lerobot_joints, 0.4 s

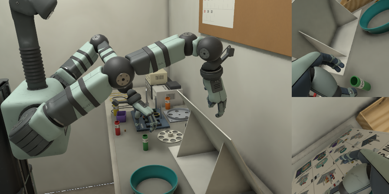R joints 126 -1 17 29 60 -83 35, 632 -162 301, 8 72 -69, 19 -69 -70, 81, tips 13 -11 103, 20 89 104, 5 90 105, -8 34 55. L joints 131 34 56 128 37 9 -33, 431 50 121, -3 -7 -100, -81 59 -2, 48, tips 13 -9 105, 20 -70 105, 5 -70 105, -8 -34 56. Torso joints 712. Base. Camera 285 -908 620, 15 93 -35, 98 -18 -5
{"right_j1.pos": 126.2, "right_j2.pos": -1.3, "right_j3.pos": 17.4, "right_j4.pos": 28.5, "right_j5.pos": 59.8, "right_j6.pos": -83.2, "right_j7.pos": 34.7, "right_grip.pos": 100, "right_thumb_x.pos": 12.6, "right_thumb_y.pos": -10.6, "right_thumb_z.pos": 103.2, "right_index_x.pos": 19.9, "right_index_y.pos": 88.9, "right_index_z.pos": 104.3, "right_middle_x.pos": 5.2, "right_middle_y.pos": 89.6, "right_middle_z.pos": 105.3, "right_ring_x.pos": -8.2, "right_ring_y.pos": 34.0, "right_ring_z.pos": 55.3, "left_j1.pos": 130.9, "left_j2.pos": 33.6, "left_j3.pos": 55.8, "left_j4.pos": 128.4, "left_j5.pos": 37.3, "left_j6.pos": 9.0, "left_j7.pos": -32.7, "left_grip.pos": 60, "left_thumb_x.pos": 12.8, "left_thumb_y.pos": -9.2, "left_thumb_z.pos": 104.5, "left_index_x.pos": 19.7, "left_index_y.pos": -69.8, "left_index_z.pos": 105.1, "left_middle_x.pos": 5.4, "left_middle_y.pos": -69.8, "left_middle_z.pos": 105.0, "left_ring_x.pos": -8.4, "left_ring_y.pos": -33.7, "left_ring_z.pos": 55.6, "t1.pos": 712.1, "forward.pos": 0.0, "left.pos": 0.0, "turn_left.pos": 0.0}

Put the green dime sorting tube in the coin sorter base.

{"right_j1.pos": 126.2, "right_j2.pos": -1.3, "right_j3.pos": 17.4, "right_j4.pos": 28.6, "right_j5.pos": 59.9, "right_j6.pos": -83.2, "right_j7.pos": 34.7, "right_grip.pos": 100, "right_thumb_x.pos": 12.5, "right_thumb_y.pos": -10.3, "right_thumb_z.pos": 103.3, "right_index_x.pos": 19.9, "right_index_y.pos": 88.9, "right_index_z.pos": 104.3, "right_middle_x.pos": 5.3, "right_middle_y.pos": 89.6, "right_middle_z.pos": 105.3, "right_ring_x.pos": -7.9, "right_ring_y.pos": 33.4, "right_ring_z.pos": 55.5, "left_j1.pos": 131.4, "left_j2.pos": 30.0, "left_j3.pos": 55.5, "left_j4.pos": 128.8, "left_j5.pos": 39.3, "left_j6.pos": 11.2, "left_j7.pos": -32.2, "left_grip.pos": 60, "left_thumb_x.pos": 12.8, "left_thumb_y.pos": -9.3, "left_thumb_z.pos": 104.5, "left_index_x.pos": 19.7, "left_index_y.pos": -69.9, "left_index_z.pos": 105.0, "left_middle_x.pos": 5.4, "left_middle_y.pos": -69.9, "left_middle_z.pos": 105.0, "left_ring_x.pos": -8.4, "left_ring_y.pos": -33.8, "left_ring_z.pos": 55.0, "t1.pos": 712.1, "forward.pos": -0.2, "left.pos": -0.2, "turn_left.pos": 0.0}
